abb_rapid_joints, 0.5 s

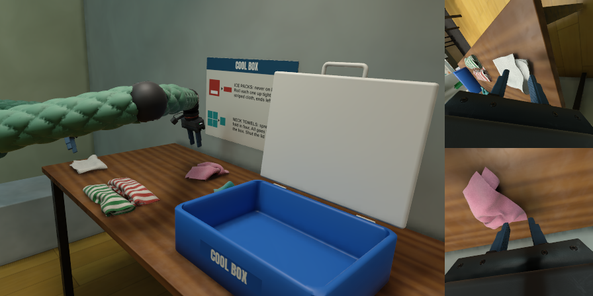R joints 106 39 -110 78 -83 73 -137, 978 -294 133, 21 0 -98, 10 99 2, 39. L joints 82 64 -85 118 118 -62 0, 643 195 71, -13 -65 -75, 67 50 -55, 40. Torso joints 532. Camera -76 -1317 525, 74 61 -27, 64 -77 3
T_ROB_R: MoveAbsJ [106.4,38.9,-110.3,77.6,-83.1,73.1,-136.7], vmax, fine, tool0;
T_ROB_R: g_MoveTo 39.1;
T_ROB_L: MoveAbsJ [81.6,64.0,-85.4,118.2,118.3,-62.5,0.0], vmax, fine, tool0;
T_ROB_L: g_MoveTo 40.5;
Set_torso [531.7];

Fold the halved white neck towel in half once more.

T_ROB_R: MoveAbsJ [106.6,38.9,-110.3,77.6,-83.0,73.3,-136.7], vmax, fine, tool0;
T_ROB_L: MoveAbsJ [83.5,65.3,-88.8,120.3,120.4,-59.2,18.9], vmax, fine, tool0;
T_ROB_L: g_MoveTo 33.0;
Set_torso [528.4];
